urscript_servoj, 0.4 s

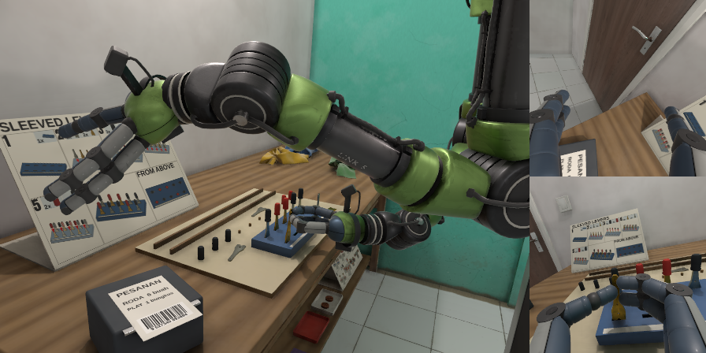R joints -68 -16 84 -135 -35 -125, 387 81 82, 100 7 -1, 7 -99 -11, 0, tips 0 -9 129, 12 7 130, -12 8 130. L joints 36 -12 128 45 -48 85, 509 474 261, 65 57 -50, 75 -58 32, 126, tips 0 75 145, 12 -74 147, -12 -74 147. Torso joints 647. Base. Camera 109 739 364, 44 -86 -27, -88 -47 4
servoj([-1.1807, -0.2876, 1.4734, -2.3646, -0.6066, -2.1891]) # right
rq_move(255) # right
set_thumb([0.000, -0.009, 0.129]) # right
set_index([0.012, 0.007, 0.130]) # right
set_middle([-0.012, 0.008, 0.130]) # right
servoj([0.6317, -0.2077, 2.2326, 0.7940, -0.8401, 1.4793]) # left
rq_move(0) # left
set_thumb([0.000, 0.075, 0.145]) # left
set_index([0.012, -0.074, 0.147]) # left
set_middle([-0.012, -0.074, 0.147]) # left
set_torso([0.647])
set_base([0.000, 0.000, 0.0000])

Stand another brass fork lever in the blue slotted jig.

servoj([-1.1929, -0.2722, 1.4621, -2.2432, -0.5519, -2.3702]) # right
set_thumb([0.000, -0.004, 0.126]) # right
set_index([0.012, 0.004, 0.128]) # right
set_middle([-0.012, 0.005, 0.128]) # right
set_base([0.000, 0.000, -0.0003])
